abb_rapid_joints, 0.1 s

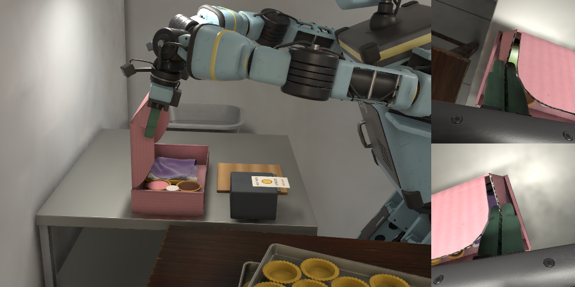R joints 129 -4 -108 40 103 -79 49, 681 -25 206, 27 -3 -96, -12 -99 0, 1. L joints 127 31 -99 63 92 -81 38, 680 269 209, 26 3 -96, 12 -99 0, 1. Torso joints 434. Base. Camera 509 1333 580, 2 -94 -35, -100 -3 3
T_ROB_R: MoveAbsJ [128.9,-3.8,-108.2,40.2,102.6,-79.5,49.5], vmax, fine, tool0;
T_ROB_R: g_MoveTo 1.2;
T_ROB_L: MoveAbsJ [127.3,30.9,-99.2,62.8,92.1,-81.4,38.4], vmax, fine, tool0;
T_ROB_L: g_MoveTo 1.1;
Set_torso [433.6];
Set_base [0.0,0.0,0.0];

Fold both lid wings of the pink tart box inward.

T_ROB_R: MoveAbsJ [132.2,-1.5,-112.5,47.7,104.9,-75.4,53.3], vmax, fine, tool0;
T_ROB_R: g_MoveTo 3.3;
T_ROB_L: MoveAbsJ [128.2,33.2,-99.3,67.7,90.6,-79.8,40.7], vmax, fine, tool0;
T_ROB_L: g_MoveTo 2.7;
Set_torso [430.7];
Set_base [0.1,-0.2,0.0];
